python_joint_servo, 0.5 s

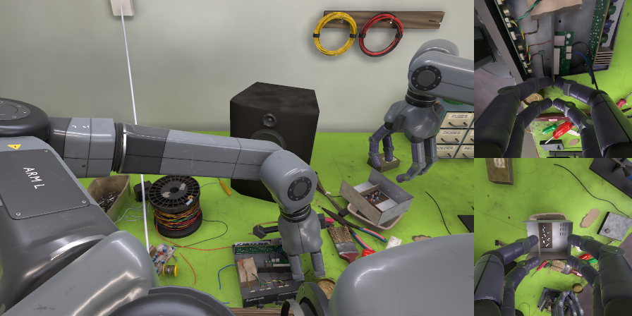R joints 89 53 -87 109 90 -93 -153, 627 -204 171, 0 -1 -100, -87 -49 1, 51, tips 22 -35 176, 22 35 176, -22 35 176, -22 -35 176. L joints 97 50 -116 119 -89 56 64, 430 33 36, 0 -26 -96, 100 -2 0, 3, tips 22 11 174, 22 -11 175, -22 -10 174, -22 9 175. Torso joints 568. Camera 13 193 643, 81 0 -59, 1 -100 1
right.servo_j([1.561, 0.924, -1.519, 1.900, 1.574, -1.627, -2.674])
right.gripper.move(0.051)
right.move_thumb(0.022, -0.035, 0.176)
right.move_index(0.022, 0.035, 0.176)
right.move_middle(-0.022, 0.035, 0.176)
right.move_ring(-0.022, -0.035, 0.176)
left.servo_j([1.687, 0.881, -2.020, 2.071, -1.558, 0.977, 1.117])
left.gripper.move(0.003)
left.move_thumb(0.022, 0.011, 0.174)
left.move_index(0.022, -0.011, 0.175)
left.move_middle(-0.022, -0.010, 0.174)
left.move_ring(-0.022, 0.009, 0.175)
torso.move(0.568)

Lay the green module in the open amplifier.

right.move_ring(-0.022, -0.034, 0.176)
left.servo_j([1.696, 0.889, -2.011, 2.078, -1.547, 0.988, 1.115])
left.gripper.move(0.010)
left.move_thumb(0.022, 0.014, 0.176)
left.move_index(0.022, -0.014, 0.176)
left.move_middle(-0.022, -0.014, 0.175)
left.move_ring(-0.022, 0.015, 0.176)
